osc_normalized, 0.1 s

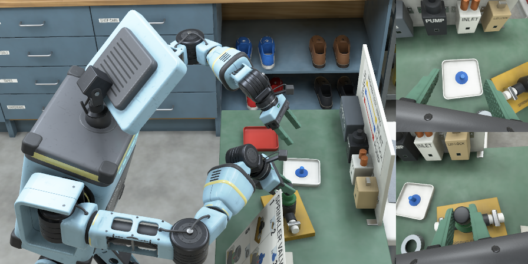R 576 124 137, 60 31 -74, 45 -89 -1, 25. L 560 344 156, 63 -11 -77, -18 -98 -1, 74. Base. Camera 699 -1218 1501, -21 73 -65, 97 23 -5

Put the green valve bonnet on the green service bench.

[-0.006, -0.002, 0.067, 0.000, -0.001, 0.007, 1.00, 0.000, 0.000, 0.000, 0.000, 0.000, 0.000, -0.35, 0.000, 0.000, 0.000]
